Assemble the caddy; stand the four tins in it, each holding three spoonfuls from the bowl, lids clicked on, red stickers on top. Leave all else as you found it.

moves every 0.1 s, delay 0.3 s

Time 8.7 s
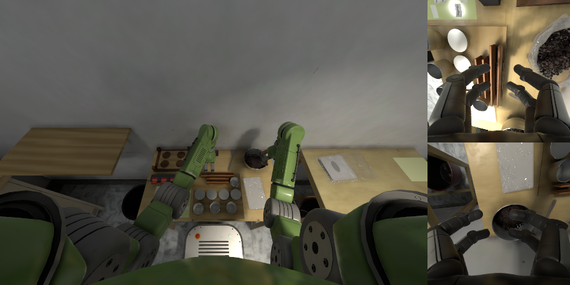C555 R577675338500600500400500508037t518471632i518523631m482523631r482477631e557635268 L495689338500598481499519598033t518529647i518481647m482481647r482519647e466627278 E500555

Lt500492496i500515494m500515494r500485494
R499498499t500504500 Lt500497500i500501500m500501500r500499500
R499498498t500500499i500497499m500497499r500503499 L499499498t500496499i500505498m500505498r500495498
Rt500503498i500493497m500493497r500507497 Lt500489496i500514493m500514493r500486493
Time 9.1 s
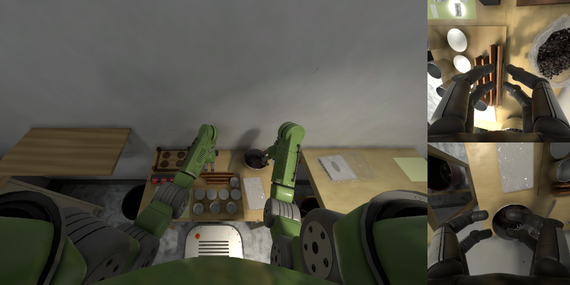C555 R577675338500600500400500508026t518478631i518519631m482519631r482481631e557635268 L495689338500598481499519598017t518519646i518486647m482486647r482514647e466627278 E500555

Rt500501500i500501500m500501500r500499500e498487495 Lt500500501i500495502m500495502r500505502
R499499499i500503501m500503501r500497501 Lt500500501i500498501m500499501r500501501
Lt500504503i500489504m500492503r500508503
hold
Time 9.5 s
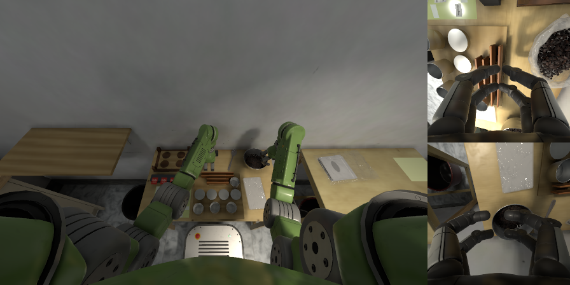C555 R577674338500600500400500508019t518480630i518515629m482515629r482485629e557635267 L494689338500598481499519598000t518510643i518497642m482494643r482506643e465627278 E500555

Lt500501501
hold
hold
hold
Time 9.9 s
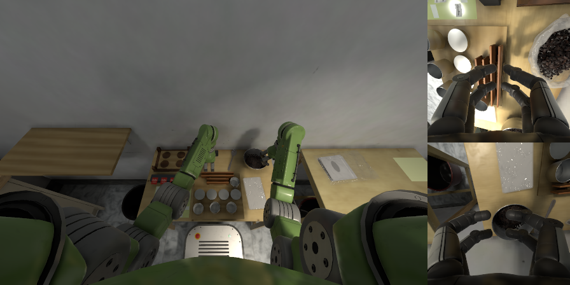C555 R577674338500600500400500508022t518481631i518519631m482519631r482481631e557635267 L494689338500598481499519598012t518515647i518487646m482487646r482513646e465627278 E500555

L508503500
L517507501
L524510501500501500500
L525511501
L519512501
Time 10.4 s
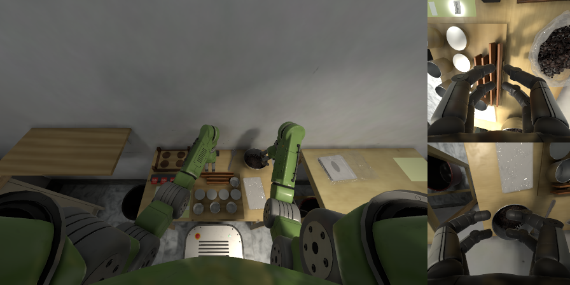C555 R577674338500600500400500508023t518481631i518519631m482519631r482481631e557635268 L497690338500598481499519598013t518514647i518486646m482486647r482514647e466627279 E500555

L511512500
L504511499
L500509499
L499508498
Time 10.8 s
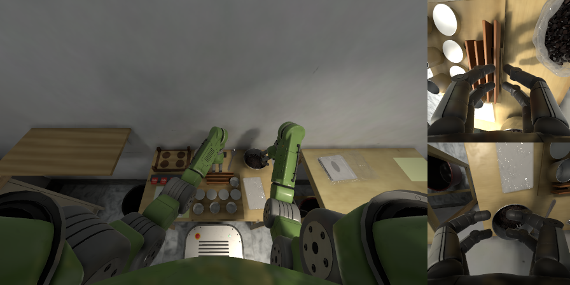C555 R577674338500600500400500508023t518481631i518519631m482519631r482481631e557635267 L506696339499598480500520598013t518514647i518486646m482486647r482514647e471627282 E500555

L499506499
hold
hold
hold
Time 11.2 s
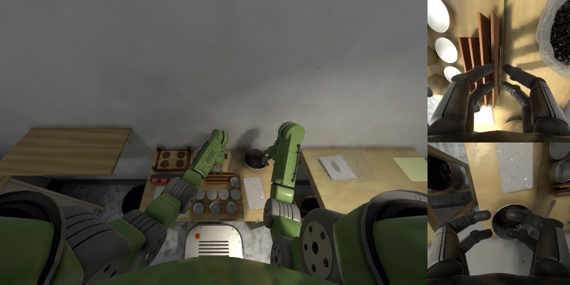C555 R577674338500600500400500508023t518481631i518519631m482519631r482481631e557635267 L507700339500598481500519598013t518514647i518486646m482486646r482514647e472628283 E500555

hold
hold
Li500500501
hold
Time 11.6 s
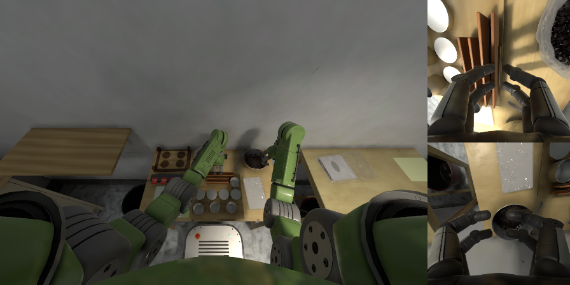C555 R577674338500600500400500508023t518481631i518519631m482519631r482481631e557635268 L507700339500598481500519598013t518514647i518486646m482486646r482514647e472628283 E500555

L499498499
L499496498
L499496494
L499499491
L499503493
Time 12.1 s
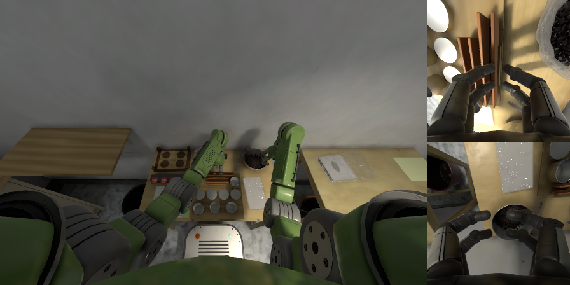C555 R577674338500600500400500508023t518481631i518519631m482519631r482481631e557635268 L507699339500598481500519598013t518514647i518486647m482486647r482514647e472628283 E500555

L499506497
L499507499
L499505501
L500504502
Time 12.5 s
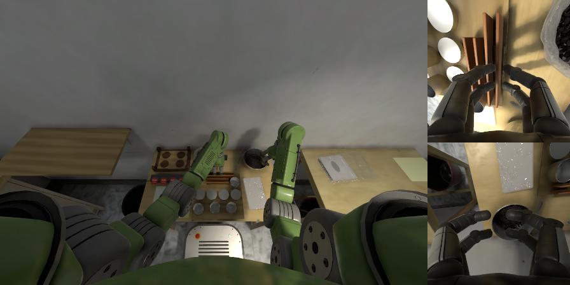C555 R577674338500600500400500508023t518481631i518519631m482519631r482481631e557635267 L507699337500598481500519598013t518514647i518486647m482485647r482514647e471629281 E500555

L500502502
L499501499
L499500496
L499499497
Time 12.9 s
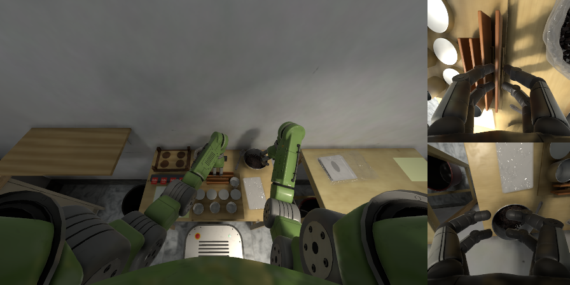C555 R577674338500600500400500508023t518481631i518519631m482519631r482481631e557635267 L507702337500598481500519598013t518514647i518486647m482485647r482514647e471629281 E500555

hold
hold
Lt500497500i500504500m500503500r500497500
Lt500494500i500506500m500505500r500495500
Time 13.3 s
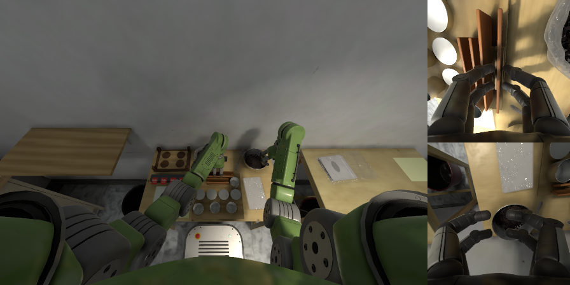C555 R577674338500600500400500508023t518481631i518519631m482519631r482481631e557635267 L507702337500598481500519598013t518514647i518486647m482485647r482514647e471630281 E500555

Li500506499m500505500r500495500
Lt500494500i500507499m500505500r500495500
Lt500499500i500502500m500505500r500495500
Lt500495498i500508497m500507497r500493497
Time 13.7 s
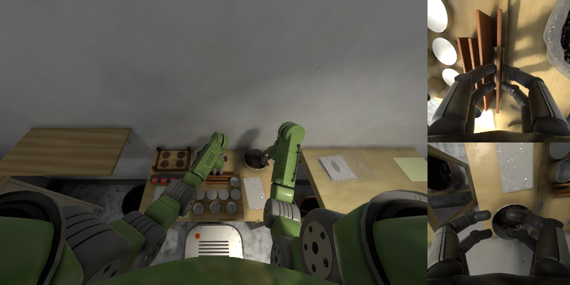C555 R577674338500600500400500508023t518481631i518519631m482519631r482481631e557635267 L507702337500598481500519598005t518510647i518489647m482489647r482511647e471630281 E500555

Lt500487493i500520489m500518490r500482490
Lt500479488i500530481m500528482r500472482
Lt500478487i500532480m500530481r500470481
hold
L499496499
L499493500
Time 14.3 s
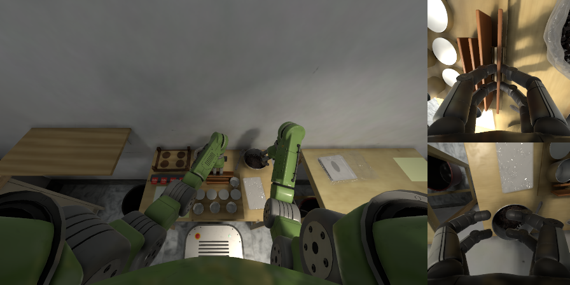C555 R577674338500600500400500508023t518481631i518519631m482519631r482481631e557635267 L507702337500598481500519598000t518508646i518492646m482492646r482508646e471630281 E500555

L499489501
L499486502
L499480502
L497474503
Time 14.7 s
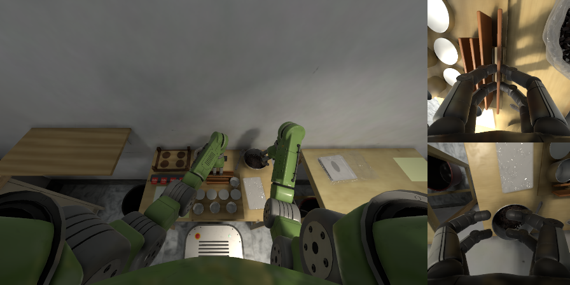C555 R577674338500600500400500508023t518481631i518519631m482519631r482481631e557635267 L507701337500598481500519598000t518507646i518492646m482492646r482508646e471629281 E500555

L487471505501500500500
L473472507502500500500
L456482507503500500500
L444493507503500500500
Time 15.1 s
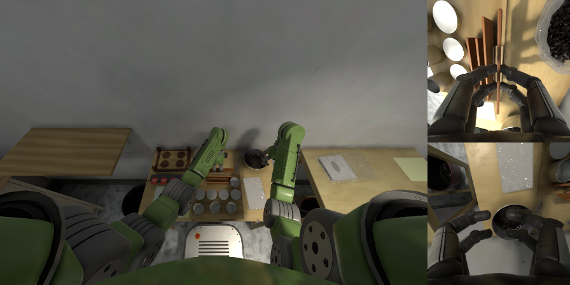C555 R577674338500600500400500508023t518481631i518519631m482519631r482481631e557635267 L506693338500598481500519598000t518507646i518492646m482492646r482508646e471627281 E500555

L438499507504500501500
L438500508504500501500
L438500508504500501500
L438500508505499501500
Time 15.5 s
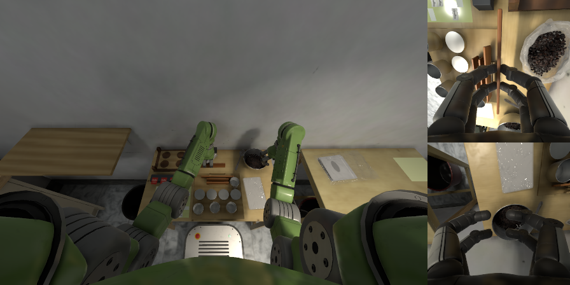C555 R577674338500600500400500508023t518481631i518519631m482519631r482481631e557635268 L490685342501599486500514599000t518507646i518492646m482492646r482508646e464627278 E500555

L438500507505499501500
L439499507505500501500
L441499508504500501500
L447501507504499501500
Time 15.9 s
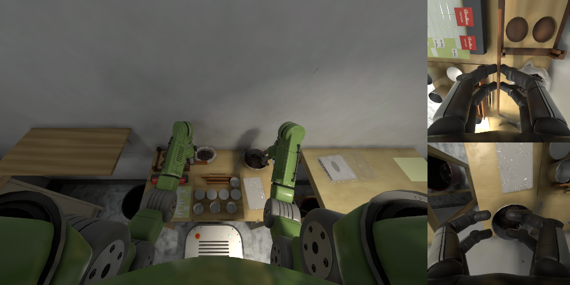C555 R577674338500600500400500508023t518481631i518519631m482519631r482481631e557635268 L464685346501600492499508600000t518507646i518492646m482492646r482508646e455628274 E500555

L463506505
L479510502502500501500
L492507500
hold
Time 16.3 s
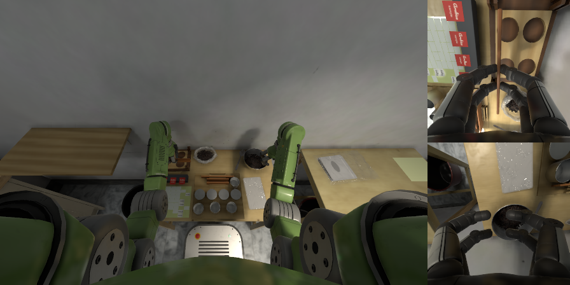C555 R577674338500600500400500508023t518481631i518519631m482519631r482481631e557635268 L438686350501600499498501600000t518507646i518492646m482492646r482508646e447629274 E500555

hold
hold
L500500499
hold
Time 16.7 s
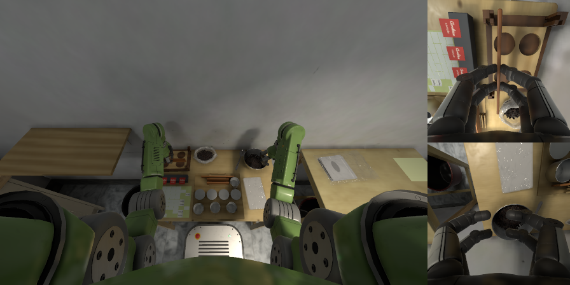C555 R577674338500600500400500508023t518481631i518519631m482519631r482481631e557635267 L434688350500600500498500600000t518507646i518492646m482492646r482508646e447629274 E500555

hold
hold
hold
hold
